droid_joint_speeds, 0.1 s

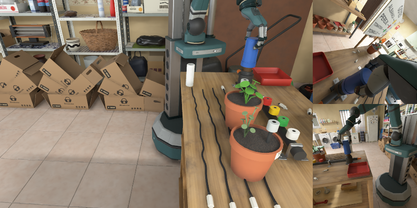R joints 4 13 99 32 -3, 627 -31 1028, 0 -3 -100, 100 -3 0, 46, tips 15 15 124, 21 76 125, 4 76 125. Torso joints 526. Base. Camera 1338 -657 1249, -83 25 -50, 30 96 -1

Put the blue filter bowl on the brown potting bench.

[0.03, -0.08, -0.54, 0.68, 0.16, 0.67, 0.000, 0.000, 0.000, 0.000, 0.000, 0.000, 0.000, 0.000, 0.000, 0.000, 0.000, 0.000, 0.00]
